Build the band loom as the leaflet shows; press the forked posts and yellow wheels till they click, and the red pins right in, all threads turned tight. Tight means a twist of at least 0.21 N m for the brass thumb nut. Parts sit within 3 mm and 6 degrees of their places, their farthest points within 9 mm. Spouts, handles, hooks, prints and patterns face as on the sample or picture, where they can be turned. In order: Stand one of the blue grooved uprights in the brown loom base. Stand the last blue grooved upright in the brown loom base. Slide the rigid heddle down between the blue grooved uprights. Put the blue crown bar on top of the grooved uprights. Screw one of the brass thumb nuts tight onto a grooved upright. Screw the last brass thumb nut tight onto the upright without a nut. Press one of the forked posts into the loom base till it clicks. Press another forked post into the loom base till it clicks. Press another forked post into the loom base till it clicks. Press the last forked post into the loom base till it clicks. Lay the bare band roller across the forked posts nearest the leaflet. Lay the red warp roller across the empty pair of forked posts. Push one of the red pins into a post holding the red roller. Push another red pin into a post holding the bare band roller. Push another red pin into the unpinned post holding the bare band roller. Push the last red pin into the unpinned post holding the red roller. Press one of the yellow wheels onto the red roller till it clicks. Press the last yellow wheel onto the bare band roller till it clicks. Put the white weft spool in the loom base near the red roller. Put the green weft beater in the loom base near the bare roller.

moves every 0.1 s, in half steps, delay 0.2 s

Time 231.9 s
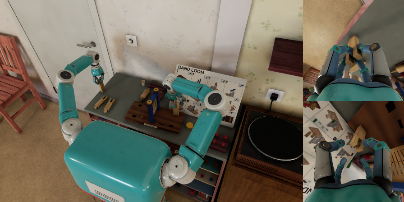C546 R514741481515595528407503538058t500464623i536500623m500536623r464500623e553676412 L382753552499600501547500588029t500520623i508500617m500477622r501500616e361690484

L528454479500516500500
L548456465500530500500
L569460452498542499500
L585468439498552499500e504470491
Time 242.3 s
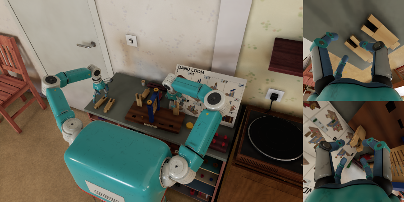C546 R514741481515595528407503538058t500464623i536500623m500536623r464500623e552675412 L387765530501600501586500450043t500528623i553500623m500472623r414500614e343691476

L501498498r498500499
L501504498502502501500r498500498
L500512496r499500499
L500524496e507502505
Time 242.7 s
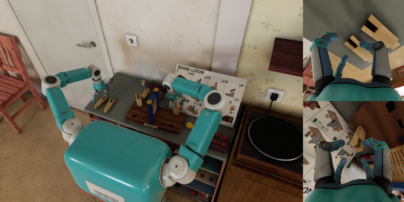C546 R514741481515595528407503538058t500464623i536500623m500536623r464500623e552675412 L387765530501600501586499450043t500528623i553500623m500472623r406500609e343691476

L500530496499500502500
L501528498
L498522499
L498510499
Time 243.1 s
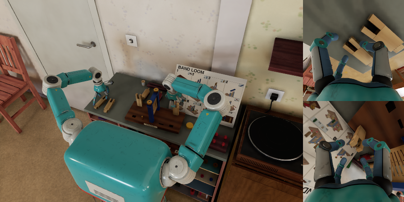C546 R514741481515595528407503538058t500464623i536500623m500536623r464500623e552675412 L388769530501600502586500449043t500528623i553500623m500472623r406500609e344692476

Lr499500499
L501498498
hold
hold
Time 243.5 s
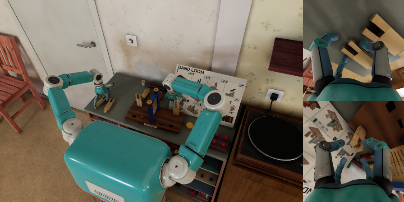C546 R514740481515595528407503538058t500464623i536500623m500536623r464500623e552675412 L388774530500600502586501449043t500528623i553500623m500472623r406500610e345693477

Lr499500499
Lt500498500m500501500
Lm500503499
hold
Lt500498500m500503499r499500499
Lt500498500
Lm500502499
Lt500498500
Lt500498500m500502499r499500499
Lm500501500
Lt500498500
hold
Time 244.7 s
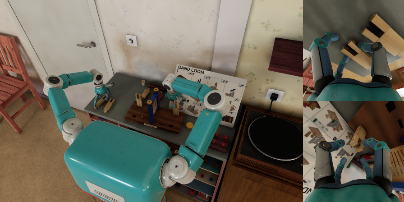C546 R514741481515595528407503538058t500464623i536500623m500536623r464500623e552675412 L388774530500600502586501449035t500524623i553500623m500476622r407500610e345693477

hold
L496478494m500502500
L494460489498500499500
L490444483
L484436474
L477438465499500502500
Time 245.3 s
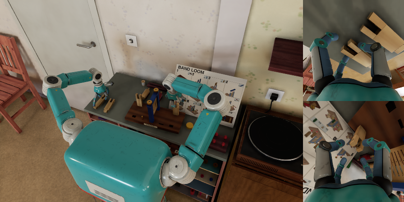C546 R514741481515595528407503538058t500464623i536500623m500536623r464500623e552675412 L387770529500600501586500449034t500523623i553500623m500476622r407500610e343692476

L473446459497500501500
L472458457
L475470455
L476482458497500501500
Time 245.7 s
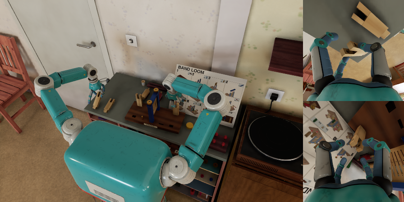C546 R514741481515595528407503538058t500464623i536500623m500536623r464500623e552675412 L383757522500600500586500449034t500523623i553500623m500476622r407500610e336687469

L478490463
L479494466
L481494467
L483496472499500502500
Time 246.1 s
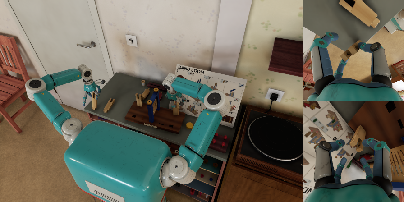C546 R514741481515595528407503538058t500464623i536500623m500536623r464500623e552675412 L378753513500600499586500449034t500523623i553500623m500476622r407500610e329685462

L487498478
L492498488
hold
hold
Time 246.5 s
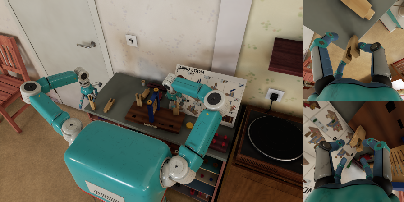C546 R514740481515595528407503538058t500464623i536500623m500536623r464500623e552675412 L374753508499600499586500449034t500523623i553500623m500476622r407500610e325685457

L501498498
Li495500501m500498501r523500513
Li487500500r534500513
hold
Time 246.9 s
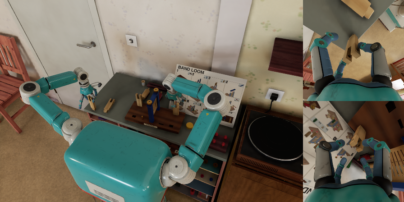C546 R514741481515595528407503538058t500464623i536500623m500536623r464500623e552675412 L374753507499600499586500449034t500523623i553500623m500476622r407500610e325685457

Li488500500r520500504
Li488500500r514500501
Li488500500r513500500
Li488500500r512500500
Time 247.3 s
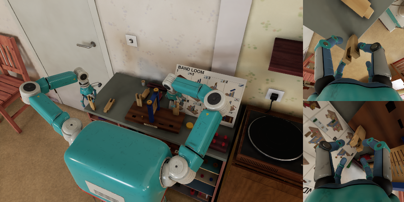C546 R514741481515595528407503538058t500464623i536500623m500536623r464500623e552675412 L374753507499600499586500449035t500522623i539500623m500474623r441500623e325685457

Li488500500r512500500
Li488500500r512500500
Li488500500r512500500
Li487500500r512500500
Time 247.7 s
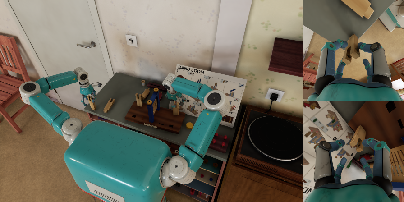C546 R514741481515595528407503538058t500464623i536500623m500536623r464500623e552675412 L374753507499600499586500449035t500522623i526500623m500474623r455500623e325685457

Li494500500r512500500
Li494500500r512500500
Li496500499r512500500
Lr512500500
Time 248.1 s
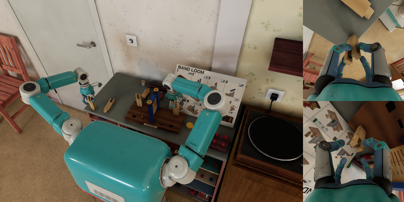C546 R514741481515595528407503538058t500464623i536500623m500536623r464500623e552675412 L374753507499600499586500449036t500522623i515500624m500474623r467500623e325685457

Lr513500500
Lr512500500
Lt500485493i480500487m500522490r518500489
Lt500474485i466500472m500536477r529500476
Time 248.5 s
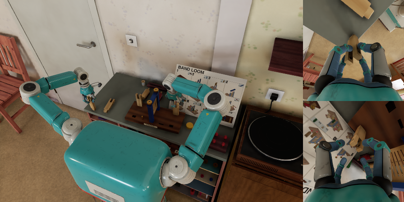C546 R514741481515595528407503538058t500464623i536500623m500536623r464500623e552675412 L374753507499600499586500449035t500522623i512500623m500474623r482500624e325685457

Lt500476486i471500476m500533480r523500480
Lt500473482i476500478m500535477r521500482
Li478500480m500534478
Lt500473483
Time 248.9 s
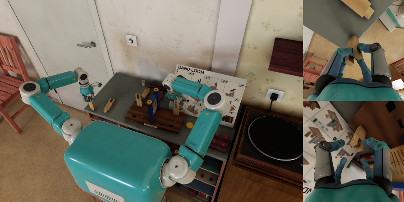C546 R514741481515595528407503538058t500464623i536500623m500536623r464500623e552675412 L374753507499600499586500449030t500521623i500500616m500478622r492500617e325685457

hold
hold
L498484499
L501468498
L516458491
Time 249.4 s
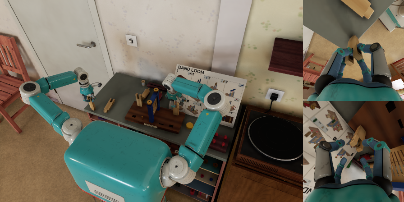C546 R514741481515595528407503538058t500464623i536500623m500536623r464500623e552675412 L374753507499600499586500449029t500520622i500500616m500478622r492500617e325685457

L534454485500498500500
L561456477500496500500
L584460469501494498500e534480529
L602470461501492498500e547476538
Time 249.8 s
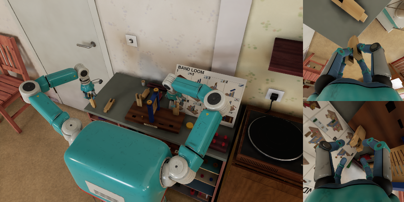C546 R514740481515595528407503538058t500464623i536500623m500536623r464500623e552675412 L377745505499600499586500449029t500520622i500500616m500478622r492500617e326684457

L612478456500490500500
L617488456498490499500
L619494455499490497500
L619500455501490496500e588482548
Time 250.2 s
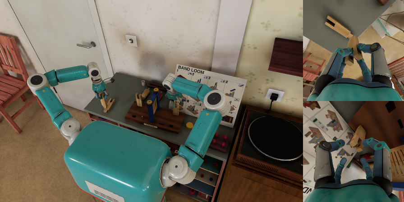C546 R514740481515595528407503538058t500464623i536500623m500536623r464500623e552675412 L402739497500600499589500455029t500520622i500500616m500478622r492500617e336679466

L617506456501490498500e594484544
L611512458501492498500e601490538
L604518462501492498500e600496531
L586516468501492498500
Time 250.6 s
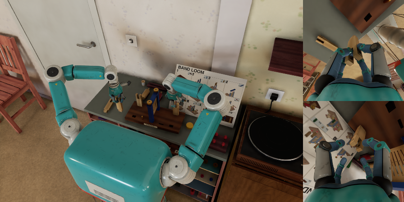C546 R514741481515595528407503538058t500464623i536500623m500536623r464500623e552675412 L429740488501600499592498462029t500520622i500500616m500478622r492500617e355676476

L562512475
L531506487501498498500
L510500496
hold
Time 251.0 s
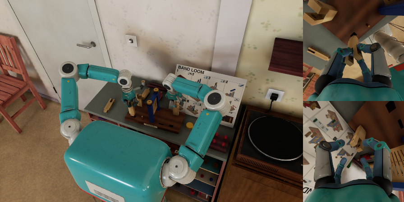C546 R514741481515595528407503538058t500464623i536500623m500536623r464500623e552675412 L446744482502600499594498466029t500520622i500500616m500478622r492500617e373676482

hold
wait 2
L496496499
hold
hold
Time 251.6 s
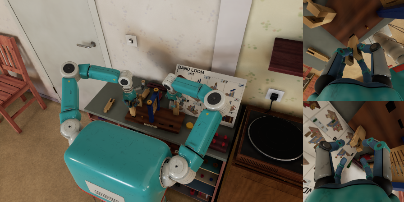C546 R514741481515595528407503538058t500464623i536500623m500536623r464500623e552675412 L446744482502600499594498466029t500520622i500500616m500478622r492500617e375676482

hold
L498502499
L498506499
L500510500500498500500
L501510498
